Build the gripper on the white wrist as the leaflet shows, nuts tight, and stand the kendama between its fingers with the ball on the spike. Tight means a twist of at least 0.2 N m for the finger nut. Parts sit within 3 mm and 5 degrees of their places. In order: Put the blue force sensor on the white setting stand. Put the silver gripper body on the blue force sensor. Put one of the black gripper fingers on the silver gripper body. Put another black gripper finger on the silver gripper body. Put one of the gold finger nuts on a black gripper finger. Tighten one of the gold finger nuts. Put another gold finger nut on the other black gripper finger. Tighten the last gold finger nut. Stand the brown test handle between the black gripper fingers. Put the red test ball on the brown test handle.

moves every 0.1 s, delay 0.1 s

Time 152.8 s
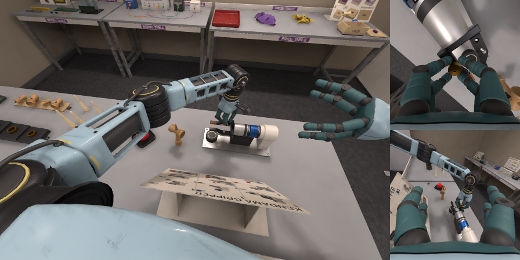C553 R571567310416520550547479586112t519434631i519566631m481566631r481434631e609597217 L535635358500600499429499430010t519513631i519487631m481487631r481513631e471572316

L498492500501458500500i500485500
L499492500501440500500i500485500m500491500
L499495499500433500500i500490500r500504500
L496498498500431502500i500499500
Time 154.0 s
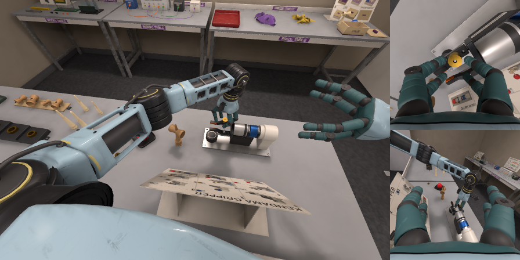C553 R570568310416520550547479586112t519434631i519566631m481566631r481434631e609597217 L531634355494600494568500427031t519524631i519476631m481477631r481523631e471574315

L498500499t500495500i500504500m500505500r500495500
Lt500494500i500504500m500505500r500495500
Lt500499500i500504500m500505500r500495500
Li500499500m500505500r500495500
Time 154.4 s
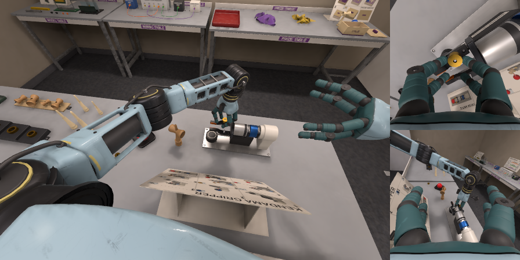C553 R570568310416520550547479586112t519434631i519566631m481566631r481434631e609597217 L531634355494600494569500427022t519519632i519480631m481483631r481517631e471574315

Lt500501499m500505500r500495500
Lm500505500r500495500
L498500499m500505500r500495500
Lm500505500r500495500
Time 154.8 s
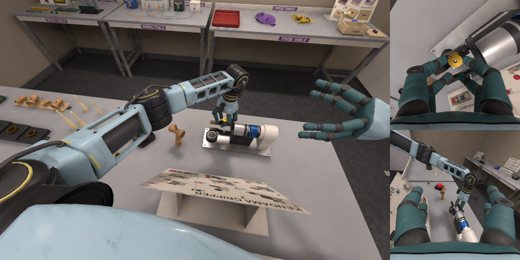C553 R570568310416520550547479586112t519434631i519566631m481566631r481434631e609597217 L531634355494600494568500427025t519520631i519479631m481488631r481512631e471574315

Lm500505500r500495500
Lm500505500r500495500
Lt500494498i500509497m500509496r500492496
Lt500481492i500528487m500526483r500475484
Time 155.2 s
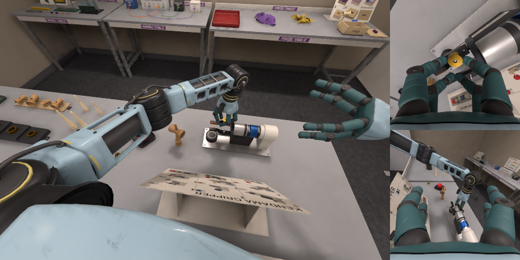C553 R570568310416520550547479586112t519434631i519566631m481566631r481434631e609597217 L531634355494600494568500427023t519519631i519480631m481494631r481507631e471574315

Lt500471484i500541474m500538467r500463468
Lt500469482i500543470m500540463r500461464
Lr500461464
Li500543469
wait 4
L498498499
hold
hold
hold
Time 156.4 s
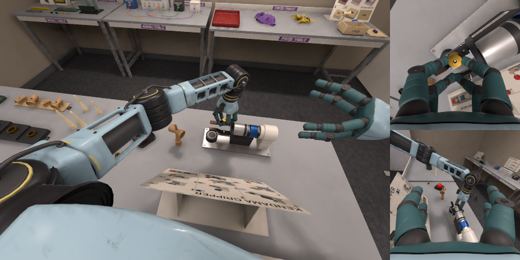C553 R570568310416520550547479586112t519434631i519566631m481566631r481434631e609597217 L531634355494600494568500427018t519517629i519483630m481496630r481505630e471574315

L497498500500510500500
L496498501500521500500
L495498502500530499500
L496498503500533499500
L496498503500534499500
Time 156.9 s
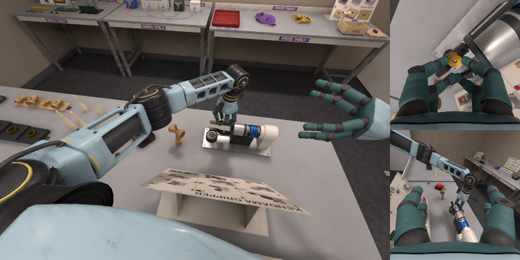C553 R570568310416520550547479586112t519434631i519566631m481566631r481434631e609597217 L530634355492600496551500414018t519517629i519483630m481496630r481505630e470573315

L496498503500534500500
L497498503500535500500
L497498503500533500500
L498498501500524500500
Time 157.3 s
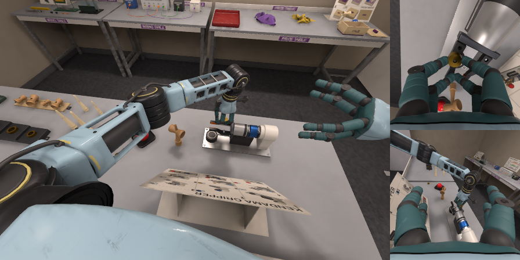C553 R570568310416520550547479586112t519434631i519566631m481566631r481434631e609597217 L530634357491600499516500401018t520517629i519483630m481496630r481505630e470572315

hold
hold
hold
Lt499471484
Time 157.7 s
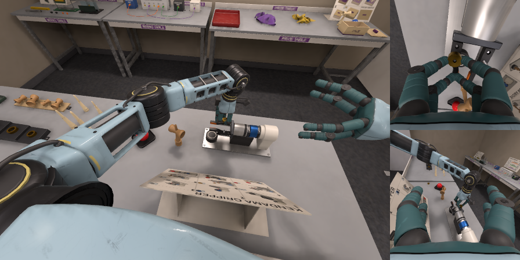C553 R570568310416520550547479586112t519434631i519566631m481566631r481434631e609597217 L530634357491600500500500400018t520517629i519482630m481496630r481505630e470572315

L499498498500501499500
hold
hold
hold
Lt499484494i501525488m500523485r500477486
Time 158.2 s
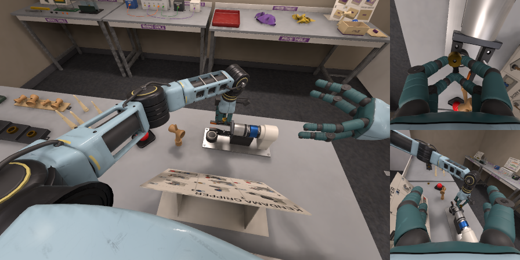C553 R570568310416520550547479586112t519434631i519566631m481566631r481434631e609597217 L530634357492600500500500400018t520517629i519482630m481495630r481505630e470572316

Lt500501500i500501500m500501500r500501500
Lt500502500i500498500m500498500r500502500
Lt500504500i500497500m500496500r500504500
Lt500506501i500495500m500489500r500511500
L498499499t499506501i500495500m500486500r500513500
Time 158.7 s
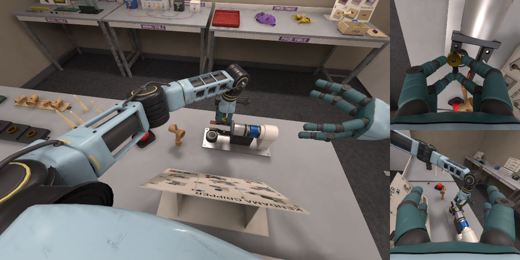C553 R571568310416520550547479586112t519434631i519566631m481566631r481434631e609597217 L530634357492600500499500400028t520521630i519477631m481490631r481510630e470572316

Lt499501501r500512501
Li500501500m500492500
Li500503500
hold
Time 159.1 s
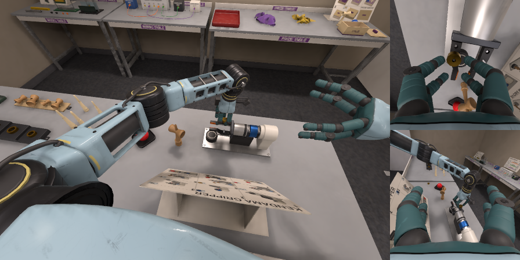C553 R571568310416520550547479586112t519434631i519566631m481566631r481434631e609597217 L530634358492600500499500400031t519522631i519476631m481478631r481521631e470572316

Lr500501500
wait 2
L499490499
L500480499
L500469499
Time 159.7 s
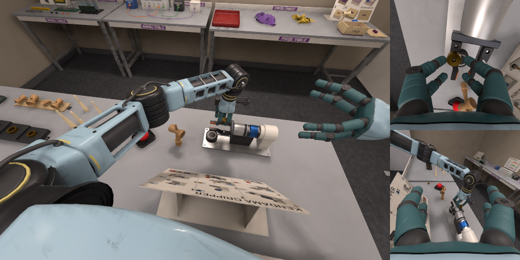C553 R571568310416520550547479586112t519434631i519566631m481566631r481434631e609597217 L530633357492600500499500400029t519522631i519477631m481478631r481522631e469571316

L497464499t500496500i500504500m500504500r500495500
L483467496502497499500
L466472493504494498500t500496500i500504500m500504500r500495500
L447479490506490497500t500496500i500504500m500504500r500496500e432508511
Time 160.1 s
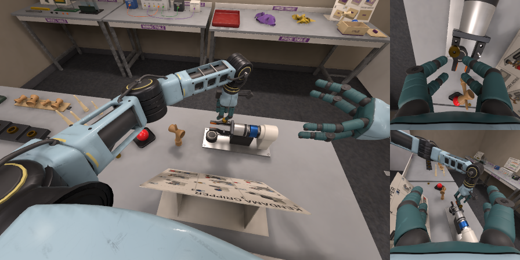C553 R570568310416520550547479586112t519434631i519566631m481566631r481434631e609597217 L528622357492600502501502400022t519519631i519480631m481481631r481518631e462568319

L434482487506488496500t500499500i500502500m500502500r500499500e422509506
L424485485506486496500t500493497i500512496m500512496r500487495
L419488483506485496500t500499500i500502500m500502500r500499500
L416494481505484496500t500493498i500511496m500511496r500488496
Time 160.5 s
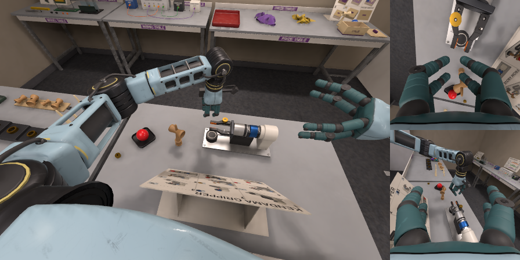C553 R571568310416520550547479586112t519434631i519566631m481566631r481434631e610597217 L509616354497600509514509401010t519514629i519487629m481487629r481511629e436571320

L415499480504484496500t500503502i500497502m500497502r500503502
L415505480502484497500t500495498i500509497m500509497r500492497
L415509480501484497500t500503501i500495502m500494502r500507502
L416514480500484497500t500502501i500495502m500495502
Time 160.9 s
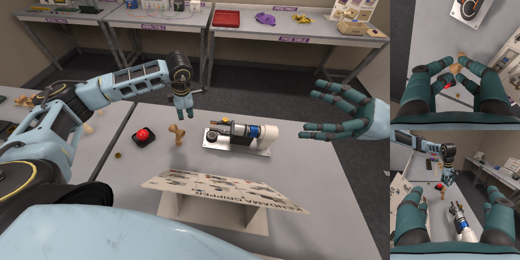C553 R571568310416520550547479586112t519434631i519566631m481566631r481434631e610597217 L482616348500599514531514406004t519511629i519492629m481492629r481508629e409569310

L418519479499484498500
L419523479498484498500
L421527478497485498500
L423531478496485498500
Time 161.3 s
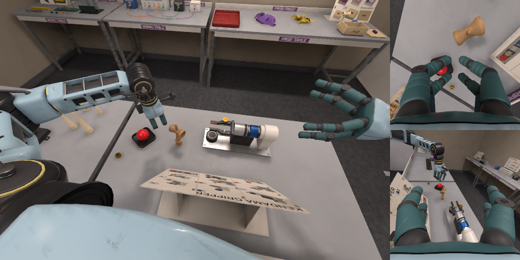C553 R571568310416520550547479586112t519434631i519566631m481566631r481434631e610597218 L456622342501599514547512413013t519514631i519486631m481486631r481515631e389560292

L425535478496485499500
L427538479495485499500
L429541479494486500500
L433542480494487500500
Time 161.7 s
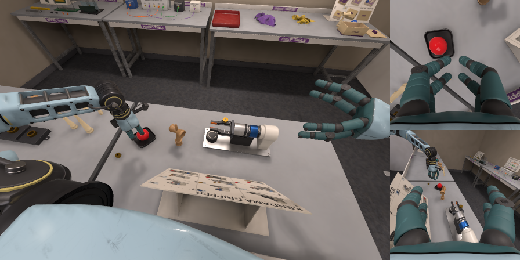C553 R571568310416520550547479586112t519434631i519566631m481566631r481434631e610597218 L433634336501600509561507421013t519514631i519485631m481485631r481515631e382550278

L438542481494488500500
L445540482494489500500
L453536484495491500500
L468525489497494501500
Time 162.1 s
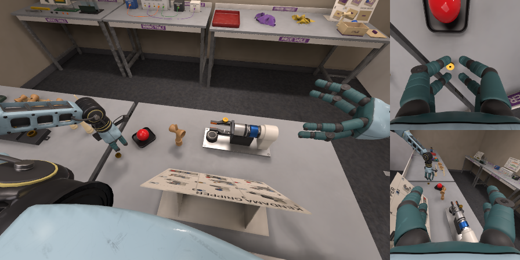C553 R571568310416520550547479586112t519434631i519566631m481566631r481434631e610597218 L413648330501600502571501430013t519514631i519485631m481485631r481515631e382547275

hold
hold
hold
hold
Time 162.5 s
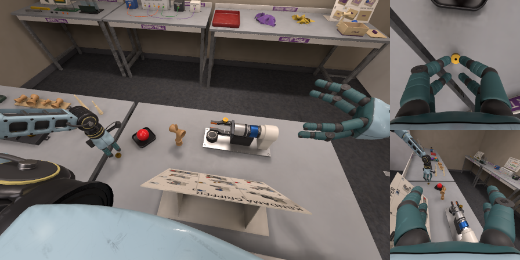C553 R571568310416520550547479586112t519434631i519566631m481566631r481434631e610597218 L407653328500600500574500432013t519514631i519485631m481485631r481515631e382548275

L500499499500500500500
hold
hold
hold
hold
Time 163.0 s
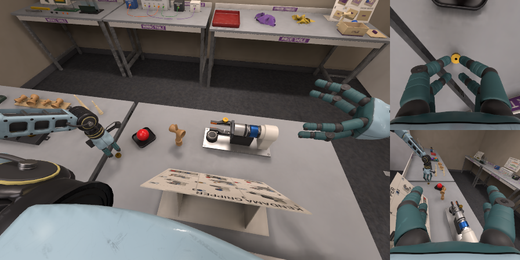C553 R571568310416520550547479586112t519434631i519566631m481566631r481434631e610597218 L407653328500600500574500433013t519514631i519485631m481485631r481515631e382548275

L501499499
L502500499
L503500499
hold
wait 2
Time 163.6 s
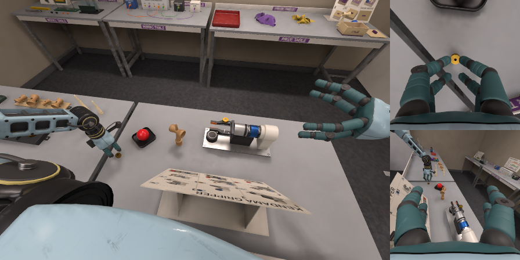C553 R571568310416520550547479586112t519434631i519566631m481566631r481434631e610597218 L408653328500600500574500433013t519514631i519485631m481485631r481515631e382548276

hold
L501512499
L501525499
L501532498
L500531498
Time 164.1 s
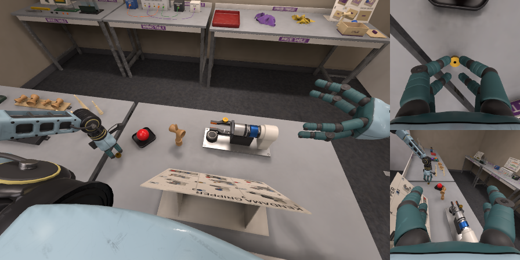C553 R571568310416520550547479586112t519434631i519566631m481566631r481434631e610597218 L408659328500600500574500433013t519514631i519485631m481485631r481515631e382551278

L500521498
hold
hold
hold
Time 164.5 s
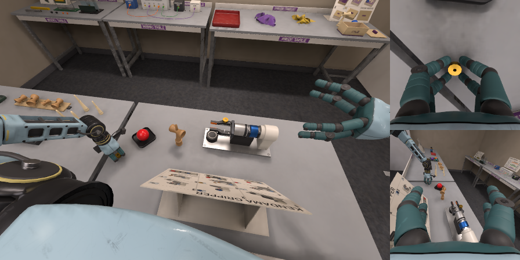C553 R571568310416520550547479586112t519434631i519566631m481566631r481434631e610597218 L408664328500600500574500433013t519514631i519485631m481485631r481515631e383554280

hold
Lt500496500i500505500m500505500r500496500
hold
Lt500496500i500505500m500505500r500496500
Lt500496500i500505500m500505500r500496500
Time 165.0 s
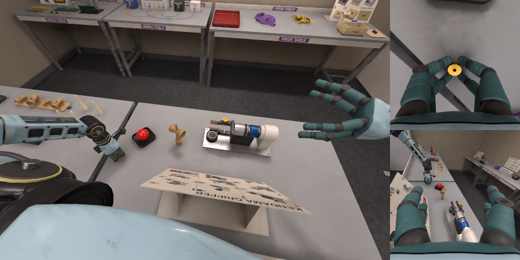C553 R571568310416520550547479586112t519434631i519566631m481566631r481434631e610597218 L408664328500600500574500433006t519511631i519489631m481489631r481512631e383554280

Lt500496500i500505500m500505500r500496500
Lt500496500i500505500m500505500r500496500
Lt500496500r500496500
Lt499500500m500500499r500496500
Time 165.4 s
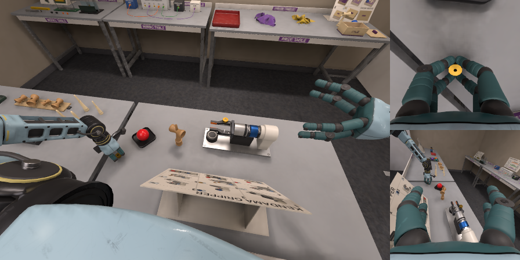C553 R571568310416520550547479586112t519434631i519566631m481566631r481434631e610597218 L408664328500600500574500433000t519507631i519493632m481493632r481508631e383554280

Lt500497498i500506497m500506497r500496498
Lt500494497i500511495m500511495r500492496
Lt500493497m500512495r500491495
Li500510495
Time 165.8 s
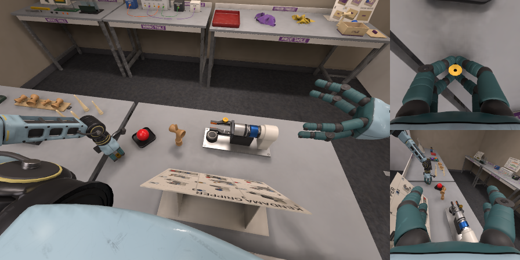C553 R571568310416520550547479586112t519434631i519566631m481566631r481434631e610597218 L408664328500600500574500433000t519507631i519495631m481495631r481507631e383554280

Li500510495
L500496499
L500491499
L500480499
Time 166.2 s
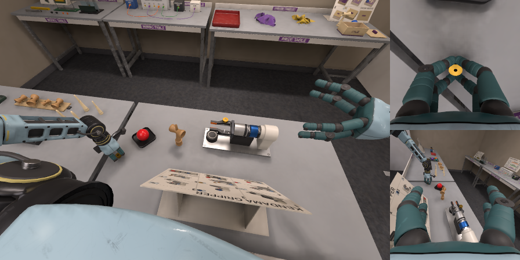C553 R571568310416520550547479586112t519434631i519566631m481566631r481434631e610597218 L408664328500600500574500433000t519507631i519495631m481495631r481507631e383554280

L500467499
L500465499
L500474499
hold
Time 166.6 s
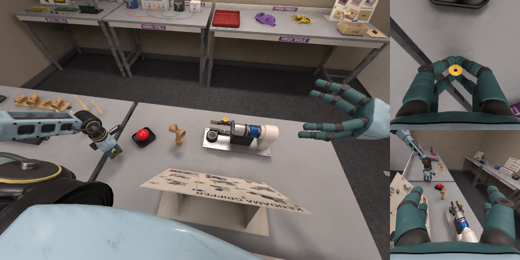C553 R571568310416520550547479586112t519434631i519566631m481566631r481434631e610597218 L408655328500600500574500432000t519507631i519495631m481495631r481507631e382548276

hold
hold
hold
L511487501501491499500e499501497
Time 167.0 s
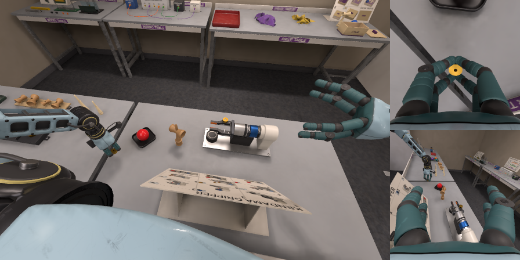C553 R571568310416520550547479586112t519434631i519566631m481566631r481434631e610597218 L408653328500600500574500433000t519507631i519495631m481495631r481507631e382548276

L523475503503482499500e498498493
L537462506504471498500
L545456507505465498500
L553452509505459496500
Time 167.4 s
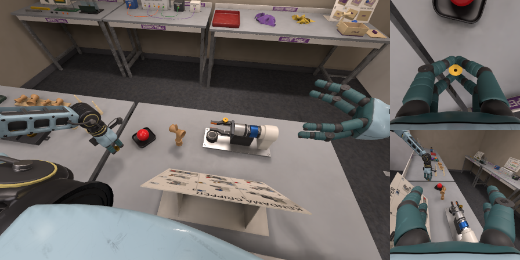C553 R571568310416520550547479586112t519434631i519566631m481566631r481434631e610597218 L415645329501600503586501449000t519507631i519495631m481495631r481507631e381547274

L557451509505455496500
L562452510504451494500
L565454510504448493500
L568458510503446492500
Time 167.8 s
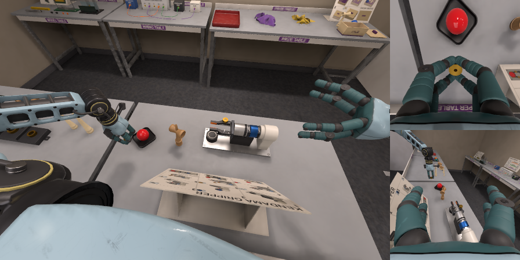C553 R571568310416520550547479586112t519434631i519566631m481566631r481434631e610597218 L433630333502600509600498496000t519507631i519495631m481495631r481507631e382549277

L570462509502444492500
L573466510501442491500
L575470510500440491500
L577475509499439490500e550537559
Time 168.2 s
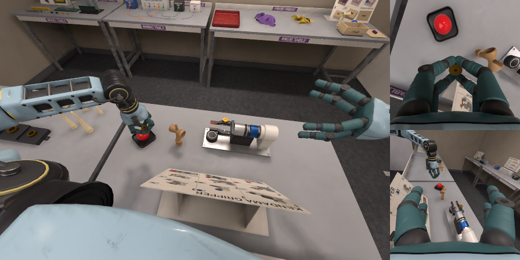C553 R571568310416520550547479586112t519434631i519566631m481566631r481434631e610597218 L456618336504599514583489555000t519507631i519495631m481495631r481507631e390560292

L578480509498438491500e558532558
L580487508497437491500
L581493507496436491500
L581500506495435492500
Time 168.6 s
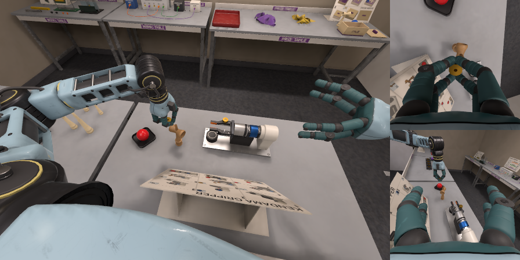C553 R571567310416520551547479586112t519434631i519566631m481566631r481434631e610597217 L480612340504599513528486595000t519507631i519495631m481495631r481507631e410569310

L580507505495435493500
L579514504494435494500
L577521504493437495500
L572527503493440496500
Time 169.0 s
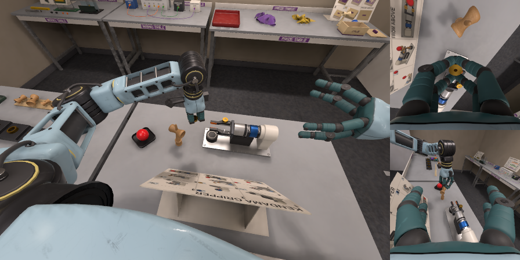C553 R571567310416520551547479586112t519434631i519566631m481566631r481434631e610597217 L506614342502600509458493591000t519507631i519495631m481495631r481507631e435576318

L565530503493445498500
L556532502494452499500
L546530501495460500500
L530522500497473500500
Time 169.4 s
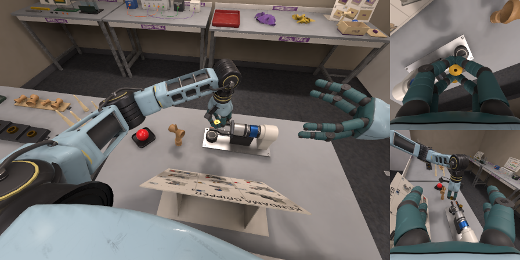C553 R570568310416520550547479586112t519434631i519566631m481566631r481434631e609597217 L527623343500600501414499552000t519507631i519495631m481495631r481507631e457580317

L515512500499485500500
L504505500
L499502500501498499500
hold
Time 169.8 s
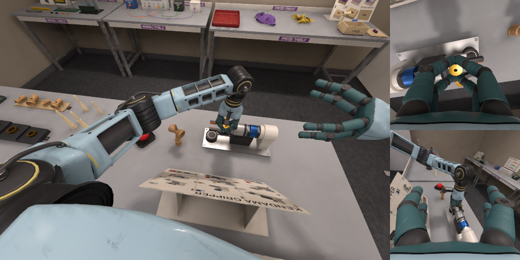C553 R570567310416520550547479586112t519434631i519566631m481566631r481434631e609597217 L533628343499600499406500535000t519507631i519495631m481495631r481507631e462580316

L498500500501500499500
hold
hold
hold
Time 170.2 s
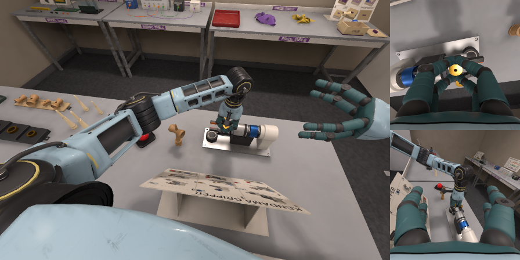C553 R571567310416520550547479586112t519434631i519566631m481566631r481434631e609597217 L533628343500600500406500535000t519507631i519495631m481495631r481507631e461581316

hold
hold
L497499500
hold
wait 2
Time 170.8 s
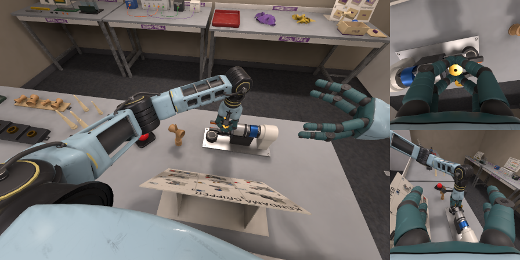C553 R571567310416520550547479586112t519434631i519566631m481566631r481434631e609597217 L532628343500600500406500535000t519507631i519495631m481495631r481507631e461581316

hold
L498503499
L498506499499500500500
L498507499
hold
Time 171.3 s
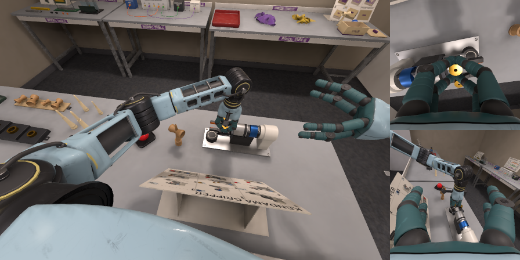C553 R571567310416520550547479586112t519434631i519566631m481566631r481434631e609597217 L532630343500600499406500535000t519507631i519495631m481495631r481507631e461581315

hold
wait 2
L499500499
L499502499
L499504499
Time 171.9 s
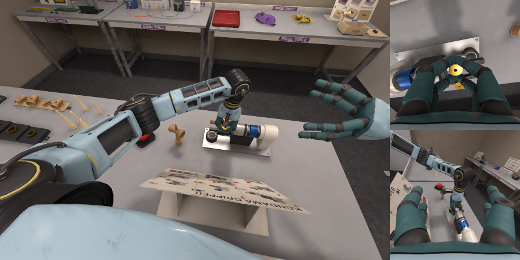C553 R571567310416520550547479586112t519434631i519566631m481566631r481434631e609597217 L532630343500600499406500535000t519507631i519495631m481495631r481507631e461581315

L499506499
L498508499
L498509499
hold
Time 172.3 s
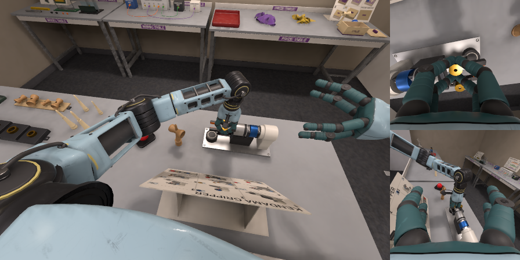C553 R571567310416520550547479586112t519434631i519566631m481566631r481434631e609597217 L532633343500600499406500535000t519507631i519495631m481495631r481507631e461582315

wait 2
L499500499t500495498i500508496m500508496r500493497
Lt500496498i500507497m500507497r500494497
hold
L499500499501512500500t500494498i500510496m500509496r500491497
L498500500501534500500t500493497i500510495m500510495r500490496
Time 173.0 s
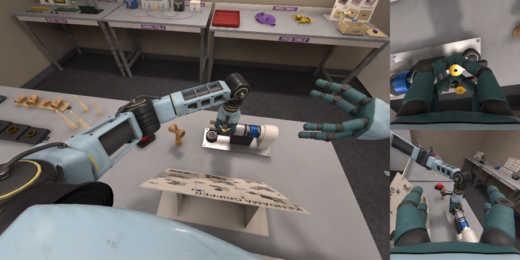C553 R571567310416520550547479586112t519434631i519566631m481566631r481434631e609597217 L532634343500600499406500535000t519507631i519495631m481495631r481507631e461582315

L498500500501556500500
L498500500501569500500i500511495
L498500500500574500500t499493497i500512494m500511495r500488495
L499500500500575499500t499492497i500514493m500513494r500487494
